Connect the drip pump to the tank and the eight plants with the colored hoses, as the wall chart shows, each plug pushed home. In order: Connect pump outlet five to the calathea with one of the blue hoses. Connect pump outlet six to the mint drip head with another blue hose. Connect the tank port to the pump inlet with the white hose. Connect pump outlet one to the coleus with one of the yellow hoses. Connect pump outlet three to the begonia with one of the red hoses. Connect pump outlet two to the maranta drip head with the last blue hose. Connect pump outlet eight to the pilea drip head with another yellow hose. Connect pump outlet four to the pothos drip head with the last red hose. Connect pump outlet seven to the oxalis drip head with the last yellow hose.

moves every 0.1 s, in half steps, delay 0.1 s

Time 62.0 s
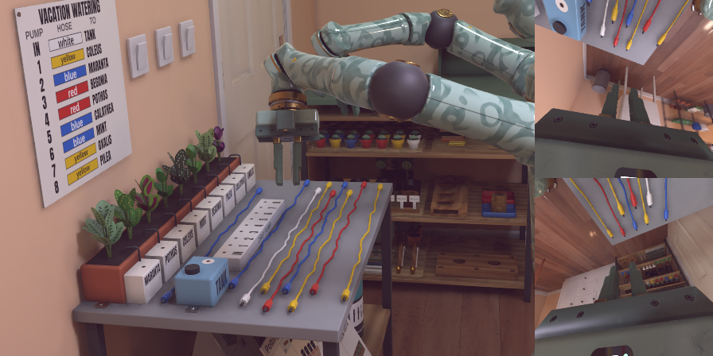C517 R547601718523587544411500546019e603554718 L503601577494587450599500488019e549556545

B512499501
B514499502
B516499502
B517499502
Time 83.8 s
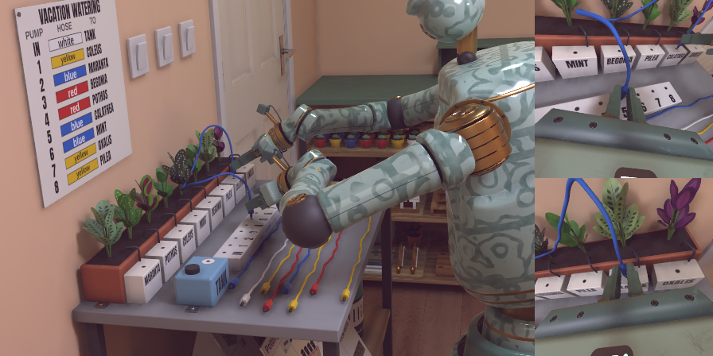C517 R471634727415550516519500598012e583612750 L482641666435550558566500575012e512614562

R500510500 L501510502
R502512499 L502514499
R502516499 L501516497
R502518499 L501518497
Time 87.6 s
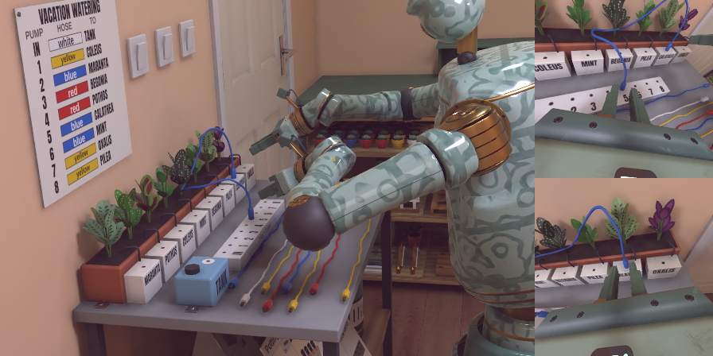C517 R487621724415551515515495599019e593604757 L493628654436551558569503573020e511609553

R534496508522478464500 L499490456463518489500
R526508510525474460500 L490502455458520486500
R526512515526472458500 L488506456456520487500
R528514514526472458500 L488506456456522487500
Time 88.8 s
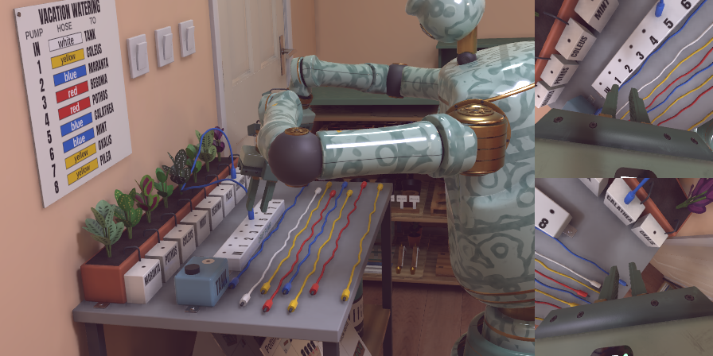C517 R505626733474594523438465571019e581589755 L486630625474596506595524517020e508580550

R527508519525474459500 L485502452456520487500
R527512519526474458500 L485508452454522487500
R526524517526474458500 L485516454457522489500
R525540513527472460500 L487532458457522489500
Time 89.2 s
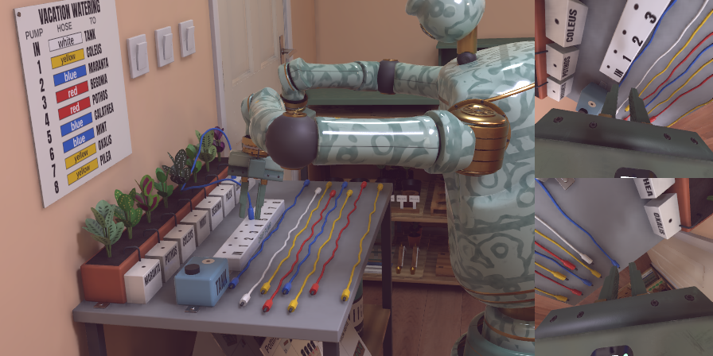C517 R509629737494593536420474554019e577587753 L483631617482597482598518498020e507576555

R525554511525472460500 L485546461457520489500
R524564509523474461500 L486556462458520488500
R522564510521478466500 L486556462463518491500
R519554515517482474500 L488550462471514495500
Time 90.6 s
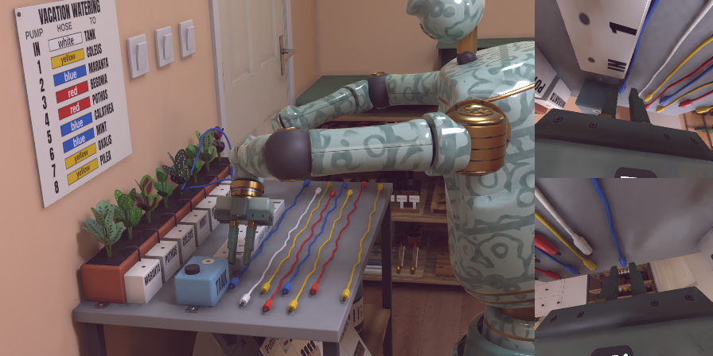C517 R517648743516579559404500526019e570594748 L478648601485583447596501474020e506584564

R507518515500504500500
R507522517500504500500
R507522517
R506518511
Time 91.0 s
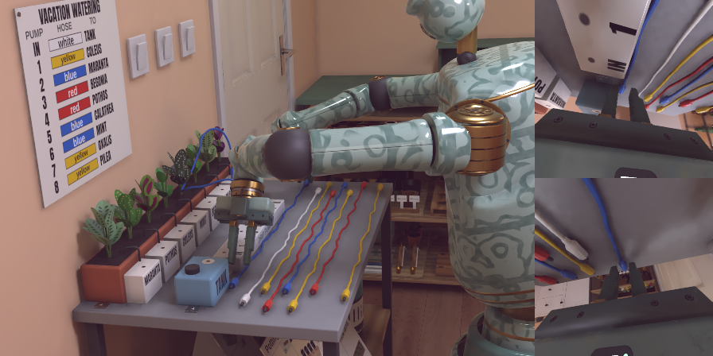C517 R518652746518579559404501529019e571597748 L478648601485583447596501474020e506584564

R504512507
R501506504
R500502500
hold
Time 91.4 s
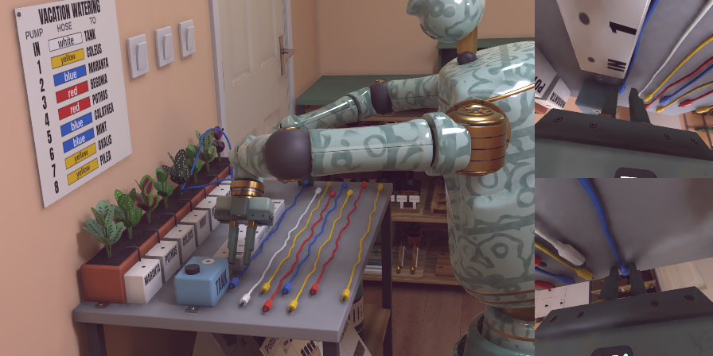C517 R519655748518579559404500529019e573599748 L478648601485583447596501474020e506584564

R500502500500502500481
hold
R502502499500500500500
hold
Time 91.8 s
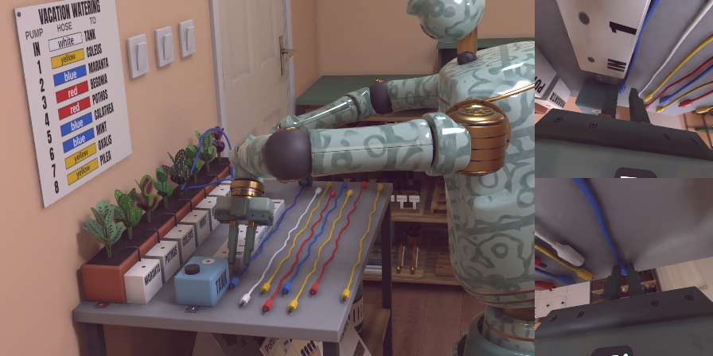C517 R519655748519579559405500530012e572599748 L478648601485583447596501474020e506584564

hold
hold
R507496502500504500500
R514492506500506500500
R522482510500510500500
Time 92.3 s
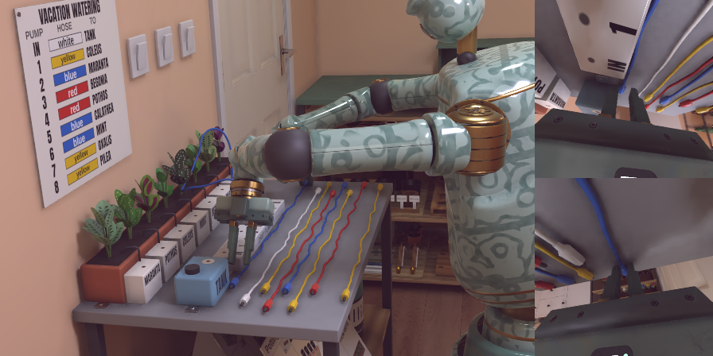C517 R519654748519578559405500531012e572599748 L478648601485583447596500474020e506584564

R527478512500514500500
R525480511500512500500
R517486507499508498500
R509492503
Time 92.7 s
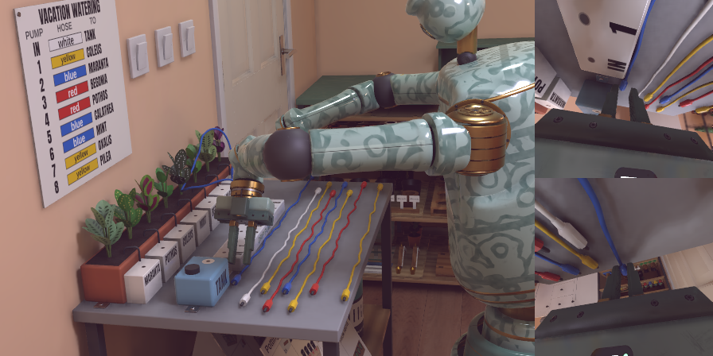C517 R524651750524579557408500538012e575595751 L478648601485583447596501474020e506584564

R504496501500502500500
hold
hold
hold
L501508496499502498500
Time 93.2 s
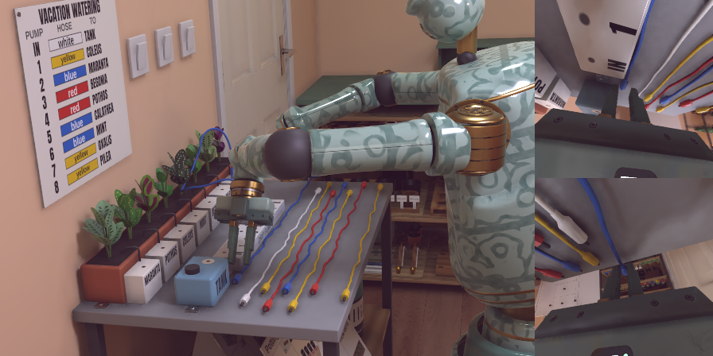C517 R525650751525579557408500540012e576594751 L478648601485583447596501474020e506584564

L498518492497504499500
L496526489
L496524487
L498520488500502500500
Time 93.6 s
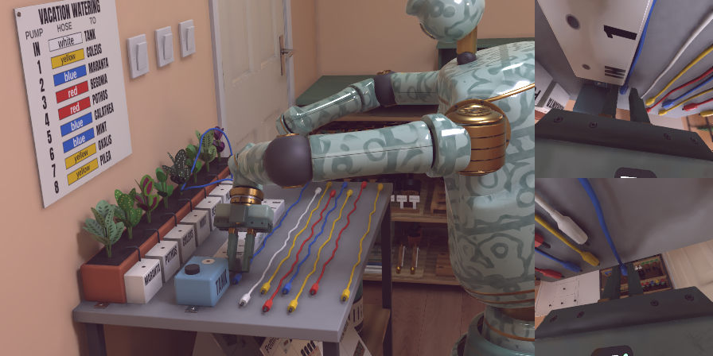C517 R525650751525579557408500540012e576594751 L477653599485583446596499472020e506588563

L499512492
hold
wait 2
L502500499500500500480
hold
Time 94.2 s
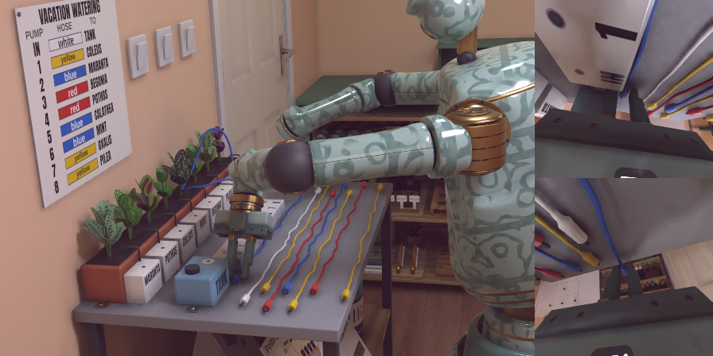C517 R525650751525579557408500540012e576594751 L477655598484583446596500471020e506589562

hold
hold
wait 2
R499488496 L501490502
R499476490499502503500 L500478506503498501500
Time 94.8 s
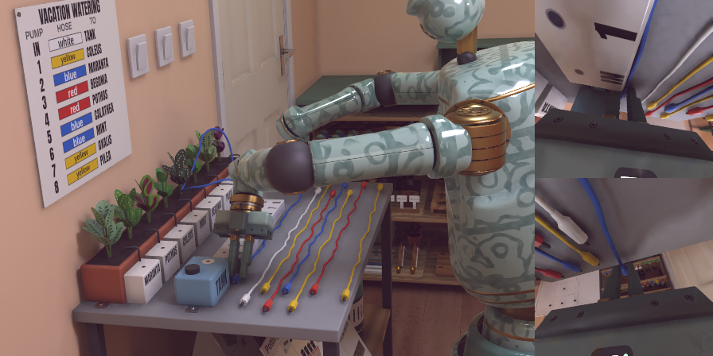C517 R525649750525579557408500540012e575593751 L477654599484583446596499471012e506589562

R496460474495504506500 L499458515508494504500
R494448460491508511500 L500442525514490506500
R487440441484514522500 L500432538526484509500
R486440429477520528500 L498428547535478512500
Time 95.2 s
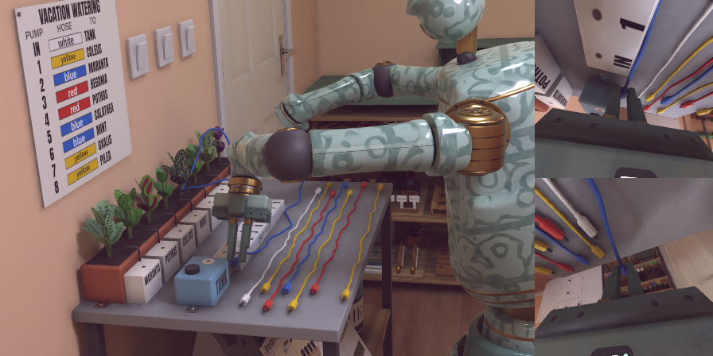C517 R523641744521583552410496543012e575588751 L477645603484586452597505476012e506584562

R483438421475522533500 L498426553540474514500
R480440418472524536500 L496428554543472516500
R480444416472524538500 L497432556545472517500
R479448414472524538500 L495438556545472517500
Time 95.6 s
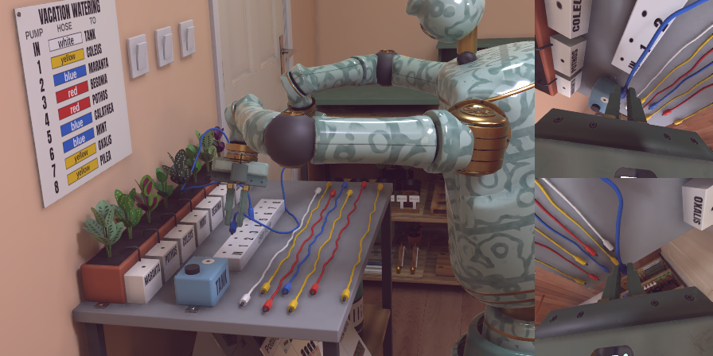C517 R519627726504595531423483561012e575579752 L476629615480596479598521502012e507575558

R479458414470524539500 L495452556545472517500
R478470412470524539500 L495464558545472517500
R477480415470524539500 L495476558545472517500
R476484413470524539500 L493482557545472517500
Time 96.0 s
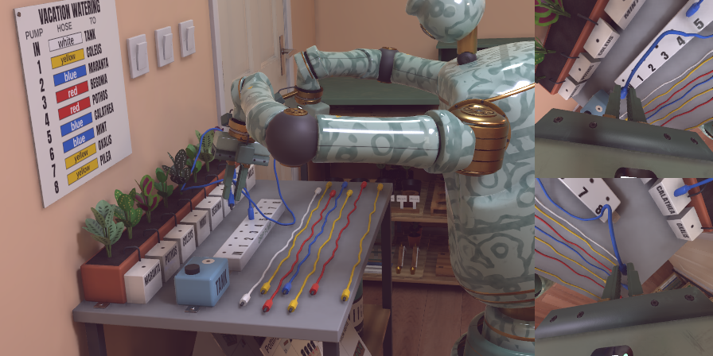C517 R515621710484597516438478575012e575579752 L475621626472596502593527526012e507575555

R476484413470524539500 L493486557545472517500
R476484413470522539500 L493484557545472517500
R477482415470522539500 L495482556547472516500
R478484417470522539500 L494484554545472517500
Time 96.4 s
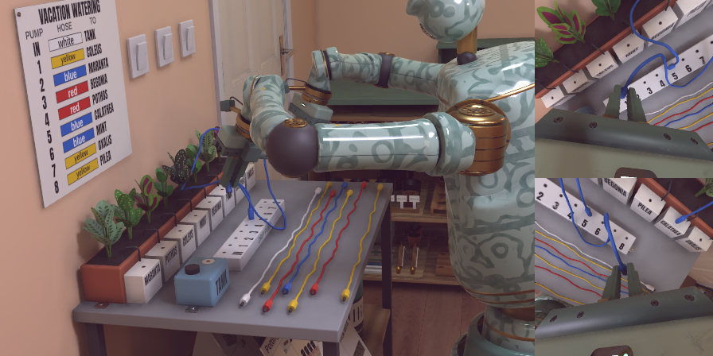C517 R510618692460591501458480588012e573582750 L473617638458587524581525553012e507579554

R476494424472522538500 L493492551543474516500
R476510436474522536500 L489502545541476516500
R475534455477520533500 L486520536538476515500
R474556472478518530500 L485536526534478514500
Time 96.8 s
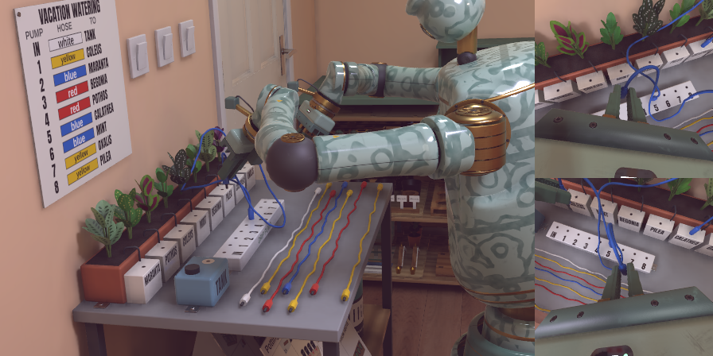C517 R505618678437578494477489597012e569587747 L471616648443572539567514573012e507585555

R477570486481516527500 L483546518529482512500
R479572494484512522500 L485546511526486510500
R485556499488510516500 L489536506519488507500
R492536501493506511500 L494524502512492505500
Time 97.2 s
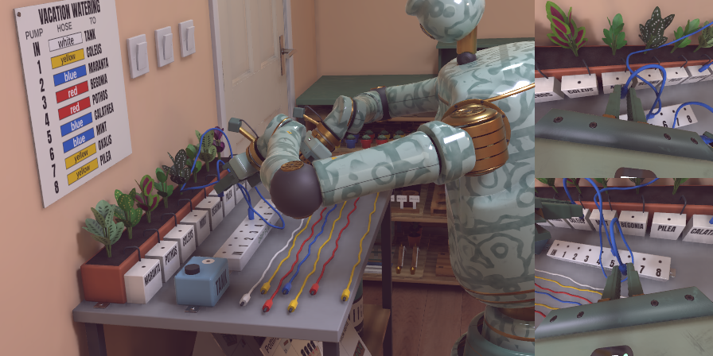C517 R500632675425565492488498599012e570603746 L467625651432559545556502583012e508597555

R498518501496502508500 L497512503
R500508500 L500504500
hold
hold
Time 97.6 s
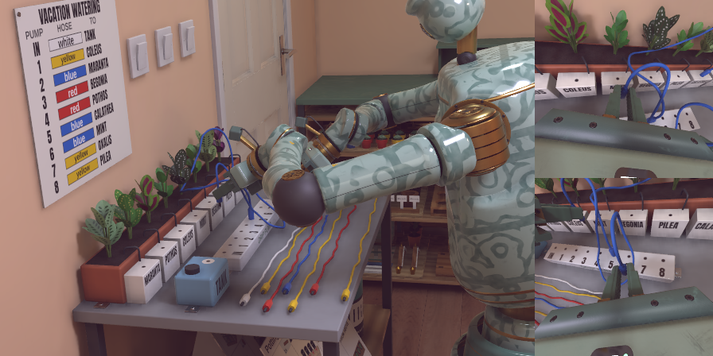C517 R499636675422562492490500599012e573608745 L466628651431556545554500584012e509601555

hold
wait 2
R490502501 L489502504
R478506503 L476504510
R459512505 L457510518
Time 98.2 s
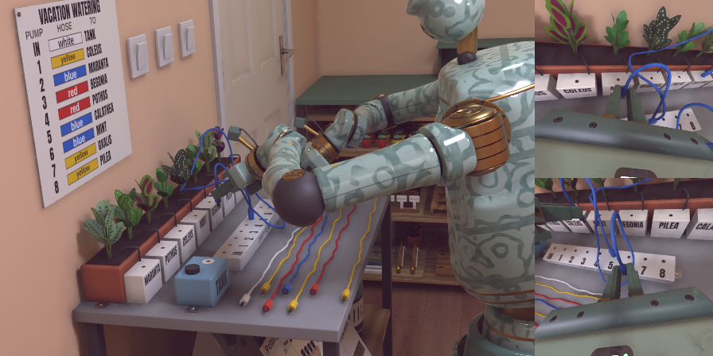C517 R497636676422562492490500599012e572608745 L464628652431556545554500584012e508601556

R449516504 L446514521
R449518504 L446516521501500502500
R457518503 L455516518
R475514502 L474514510
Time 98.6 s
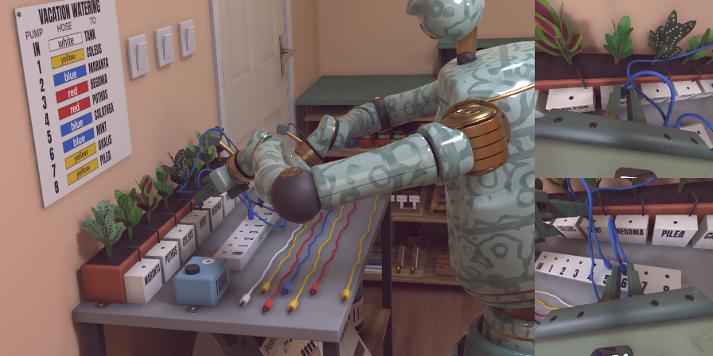C517 R486640676422562492490500599012e569609742 L453632657430556545554500584012e508601562

R490508501 L490508503
R499504498 L498502501
L500500500
hold
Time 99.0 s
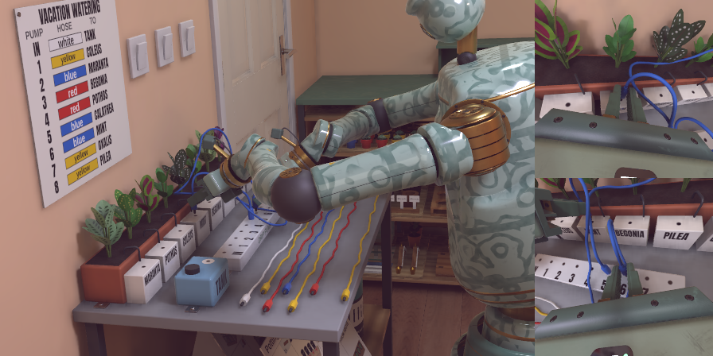C517 R485642676422562492490500599012e569610741 L451633657430556545554500584012e508602563

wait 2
L502500499
R500500500 L501504497
R500504500 L501508497
R499508498 L500510500
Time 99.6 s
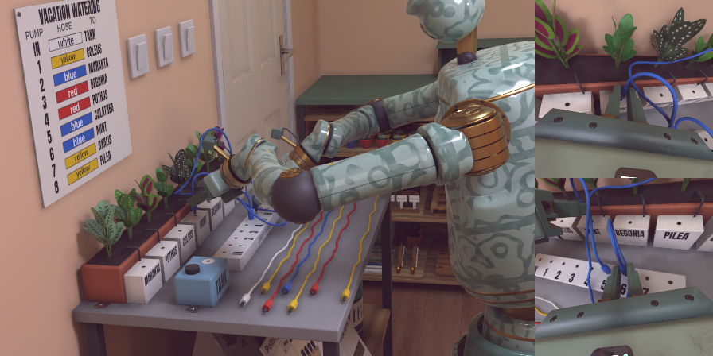C517 R485642677422562492490500599012e569610741 L451634657430556545554500584012e508602563

R499510498 L499510503
R500510500 L500512500
R500514500 L500514500
R500516500 L500518500
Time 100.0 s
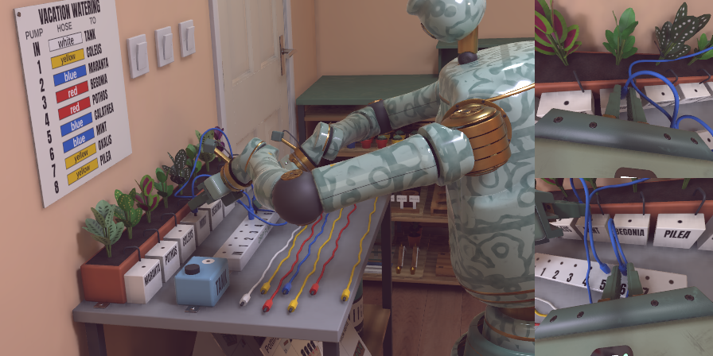C517 R485643676421561492490500599012e569611741 L452635657430555545554500584012e508604563

R500518500 L500518500
R500520500 L500522500
R500524500 L500526500
R500528500 L498528501
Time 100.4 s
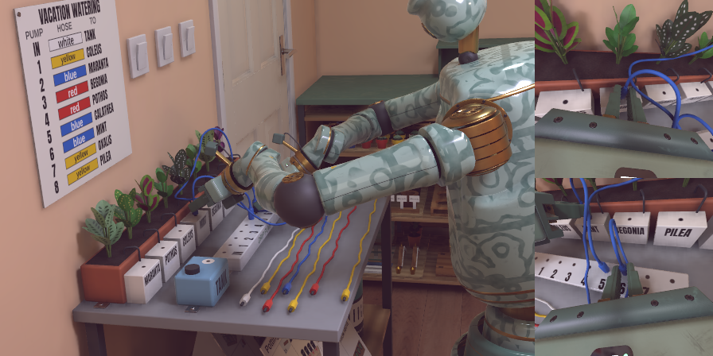C517 R485644677421560492490500599012e569612741 L452636657429554545554501584012e509605563

R500530500 L498526501
R500528500 L498530501
R499534498 L498536501
R494504502500500500500 L494506502500500500500
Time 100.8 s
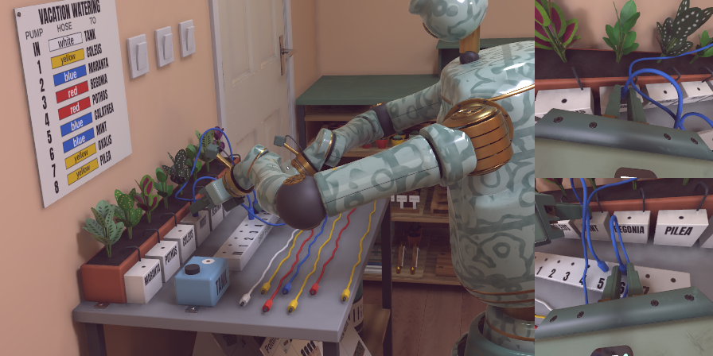C517 R485646677419559492490500599012e570614741 L452637657428553546554501584012e509606563

hold
hold
hold
hold
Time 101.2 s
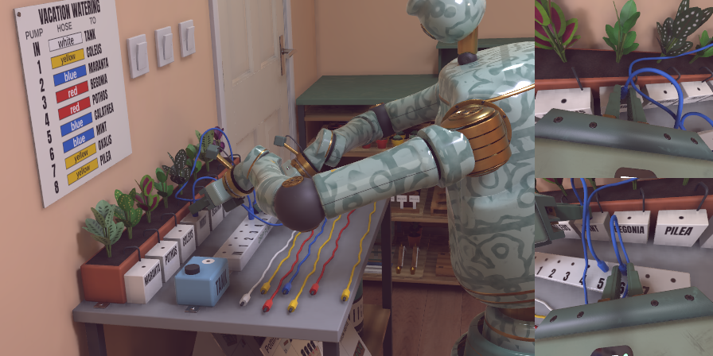C517 R485646677420559492490500599012e570613741 L452637657429553546554501584012e509606562

hold
L496504501
R496502501 L496500501
R496498501 L496498501
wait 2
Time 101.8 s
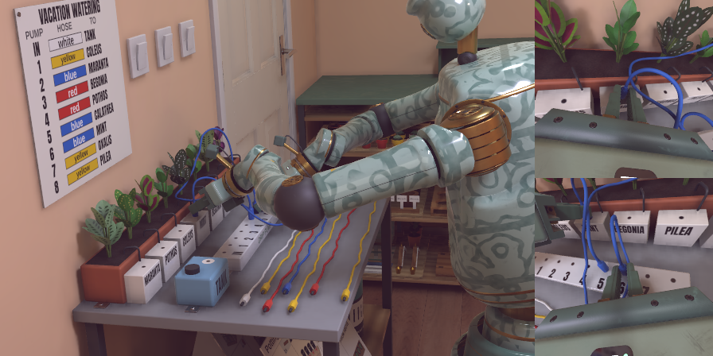C517 R485645677420559492490500599012e570613741 L452637657429554546554501584012e509605562

R500500500500500500500 L500500500500500500500
hold
hold
hold
R500500500500500500510 L500500500500500500510
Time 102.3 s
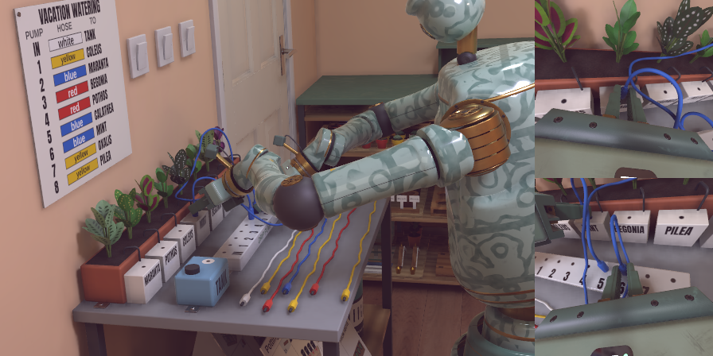C517 R485645677420559492490500599012e570613741 L452637657429554546554501584012e509605562

R500500500500500500507 L500500500500500500507
hold
hold
R502498499 L502498499
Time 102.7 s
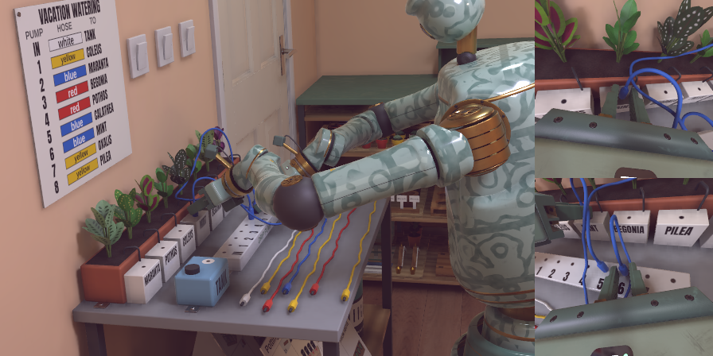C517 R485646677420560492490500599019e570613741 L451637657429554546554501584019e509605562

R509490501 L507488496
R518476503 L513476489
R537454505 L531452478
R559434506 L548434468
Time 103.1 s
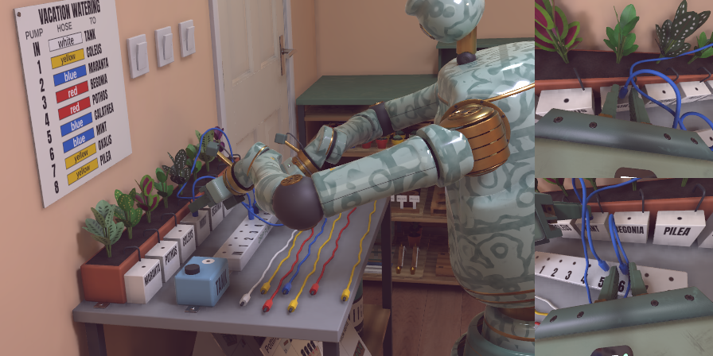C517 R487643677420559492490500599019e571612742 L453635656429554546554501584019e509604561

R569428512505498496500 L557428456496502499500
R566436517510494491500 L558438450488506495500
R553458523517486480500 L546462446477514493500
R539482530523480472500 L532488442467520489500
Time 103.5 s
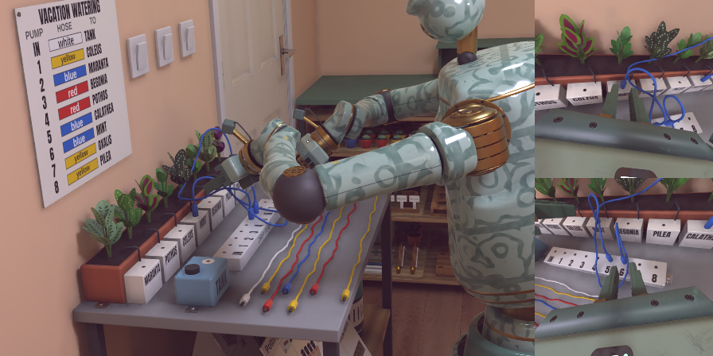C517 R501629680423563492486496599019e576601750 L465620646431557545557504582019e509595549

R527498538529476466500 L522506438460522487500
R524504541532474462500 L520512437455524485500
R524506541532474462500 L519514435453526485500
R522506543532474462500 L519514433453528485500
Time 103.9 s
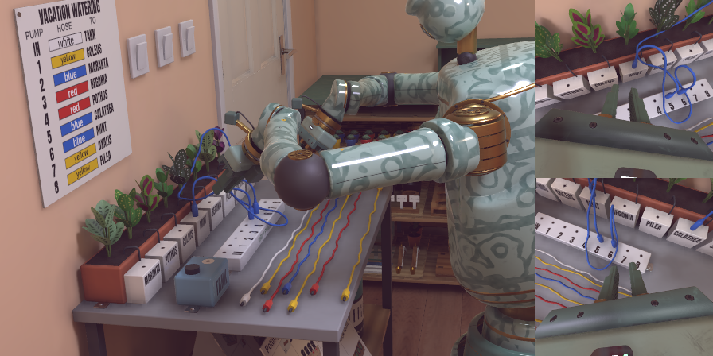C517 R506628686439579494470484594019e577593752 L469621635442572538569518570019e510588543

R522504543532474462500 L519514433455526485500
R522502543532474461500 L516514432455526485500
R522502543532474461500 L516512432453526485500
R523502545532474462500 L517510429453526485500
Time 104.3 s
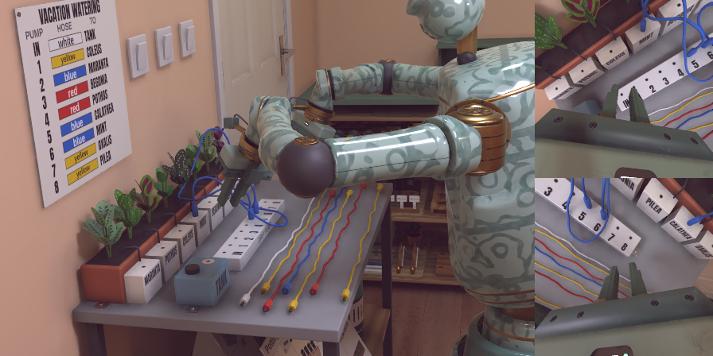C517 R511629695462592504447475581019e575586751 L473624622456587523583530548019e511582539

R523500545532474462500 L518510431453526485500
R521500546532474462500 L518510431453526485500
R521502546532474462500 L516512432453526484500
R520508544532474462500 L518516431455526485500
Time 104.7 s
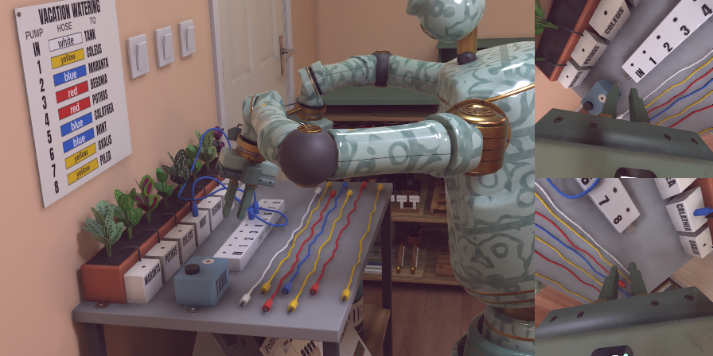C517 R516629706488597523424477561019e570578748 L477627606468595497593532517019e512577538

R520522542532474462500 L520530433455526485500
R518538538533474464500 L521544434453524485500
R516554537531474465500 L523558440456524487500
R515564535529476466500 L522566443458524488500
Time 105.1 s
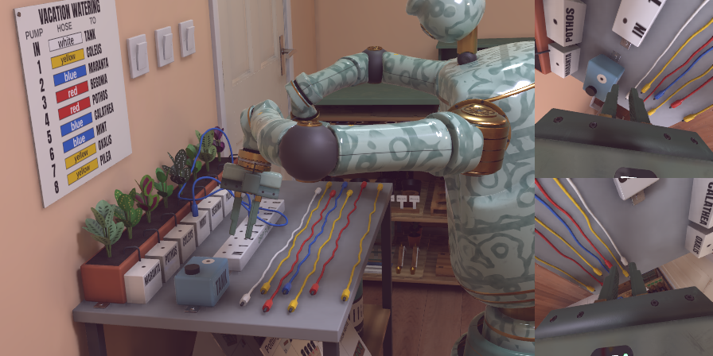C517 R520635714507590544409487540019e564578743 L481634592475593472597523491019e512577538

R515560533525480473500 L514562445467520489500
R515548533519486481500 L507552449474514491500
R511532528510492491500 L500532462486508496500
R509518520 L497518476
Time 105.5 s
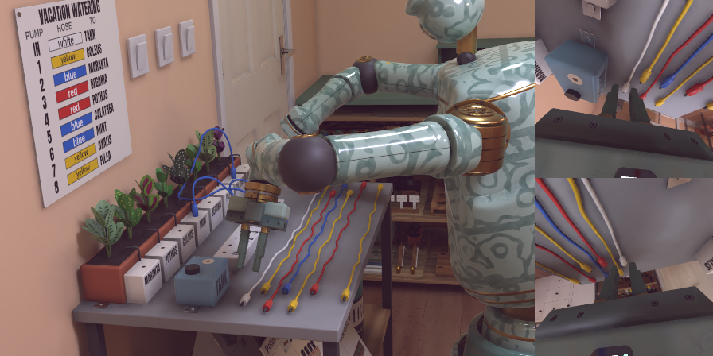C517 R522646721516580558404498528019e561583741 L483645583477587457596514475019e512582538

R504506511 L496506489
R504502505500500500500
hold
hold
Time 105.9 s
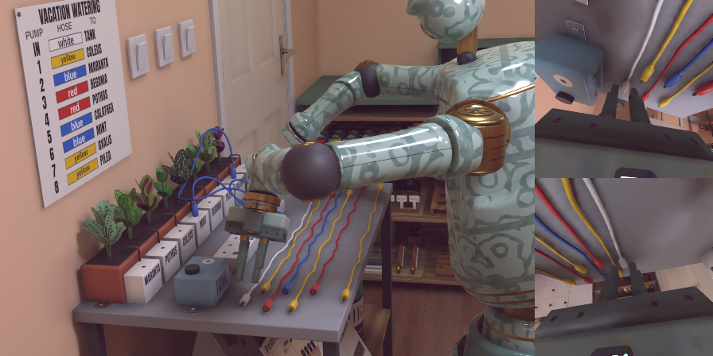C517 R523649724516579559404500527019e563586742 L482648579476586455596513474019e513584536

hold
R502502506 L501504496497500499500
R505506515502502499500 L499510492
R507512523 L500516487
R510514524500502500500 L499518484500502500500
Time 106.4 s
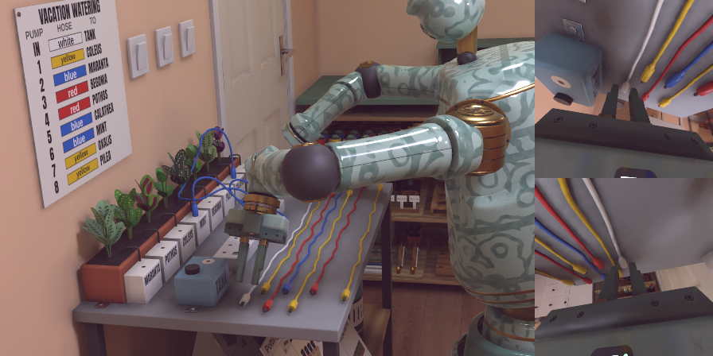C517 R524650726517579559404500528019e564587743 L482649578477586454596512473019e513585535

R508514518500502500500 L500518485
R503512510 L499514490
R497508503 L498510492
R496506499 L498506494
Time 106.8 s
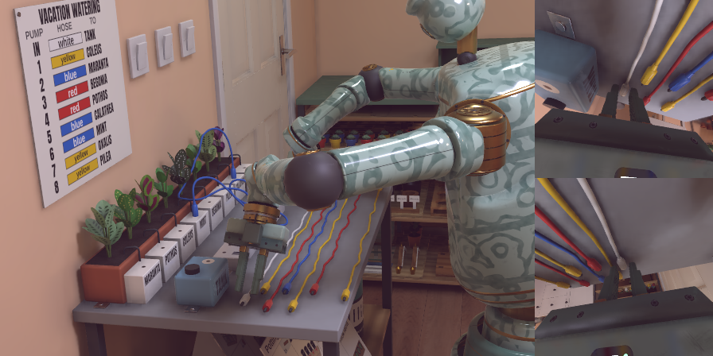C517 R525653729518579559404500529019e566589745 L482653576477586454595512473019e514587534

R496506495 L501504497
R498506494 L501504497
R501506496 L501504497
R501506497
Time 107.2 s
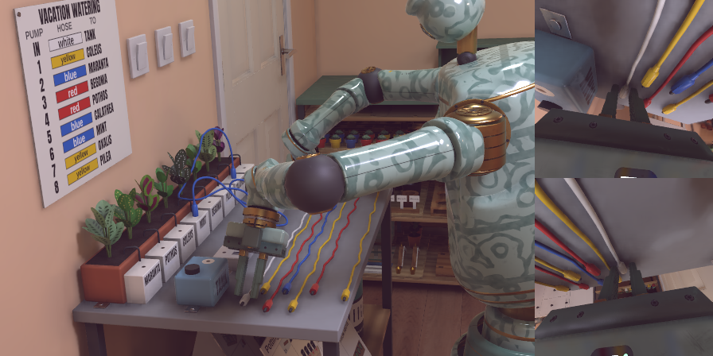C517 R524654729518579559404500529019e565590744 L481654575476586454595512473019e514588533

hold
L501500502
R500500500500500500481 L501500502500500500481
L500500500
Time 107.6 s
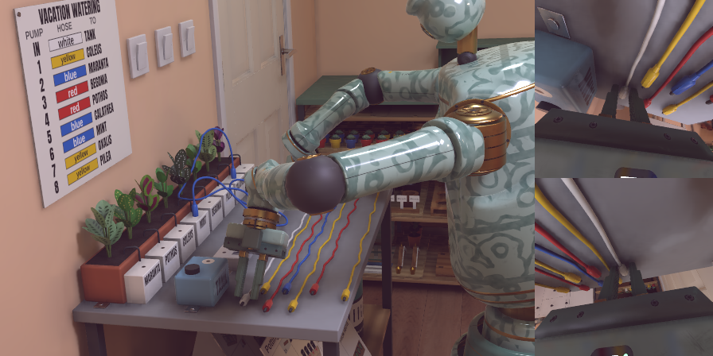C517 R524655728518579559404500529019e565591744 L481654575476586454595512473020e514588533

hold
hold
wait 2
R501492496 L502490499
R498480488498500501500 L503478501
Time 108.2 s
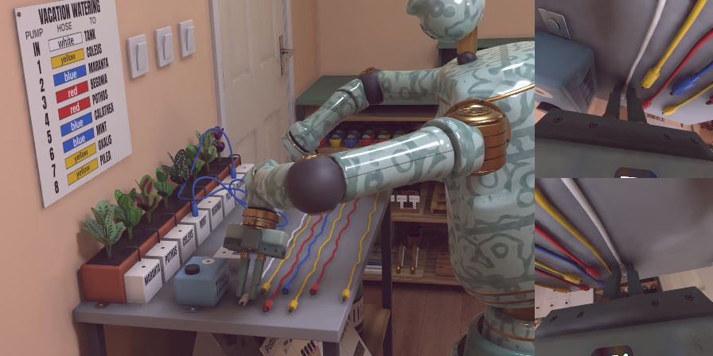C517 R524655728518578559404500529012e565591744 L481654575476586454595512473012e514588533

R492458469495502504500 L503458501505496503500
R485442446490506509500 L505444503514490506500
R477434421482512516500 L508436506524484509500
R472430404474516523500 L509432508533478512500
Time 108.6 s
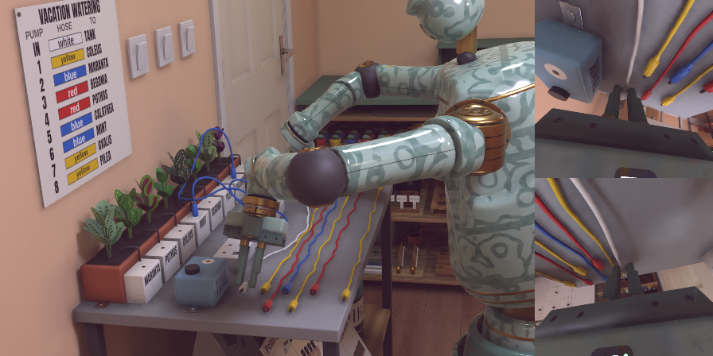C517 R521645720515582555405497531012e561582741 L482645575476588460596516478014e516582529

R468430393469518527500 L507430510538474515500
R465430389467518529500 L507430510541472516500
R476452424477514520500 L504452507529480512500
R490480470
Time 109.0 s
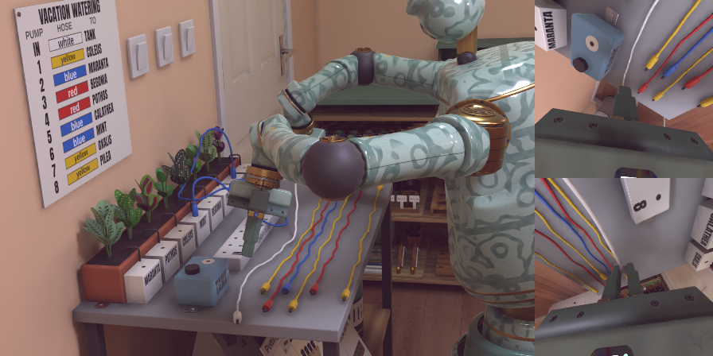C517 R514631698504594535411487544012e557574736 L483631577471593480595530502000e522578520

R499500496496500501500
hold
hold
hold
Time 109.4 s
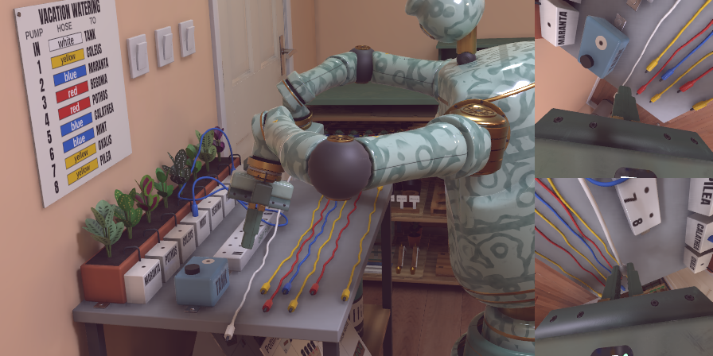C517 R514630697503595532412487545012e557575736 L483630578471594481595531504000e523578520

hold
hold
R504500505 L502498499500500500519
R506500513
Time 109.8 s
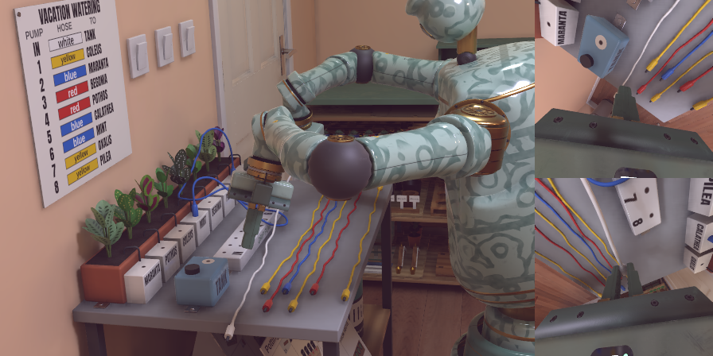C517 R514630697503595532412487545012e557575736 L483630578471594481595530504000e523578520

R509502527
R512504538
R517504547
R518504551
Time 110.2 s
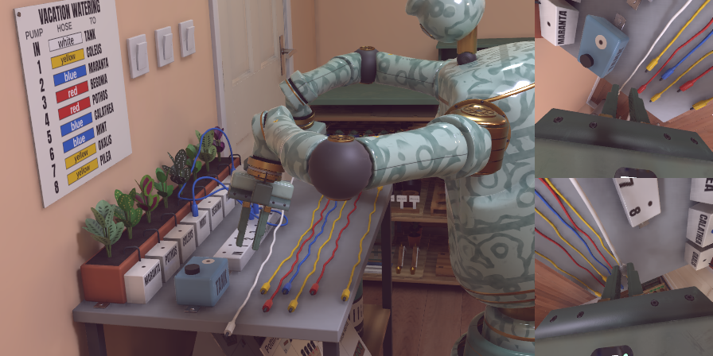C517 R516631704503595532412487545012e562577741 L483630578471594481595530504019e523578520

R517506553
R516506558
R517506562
R515504546
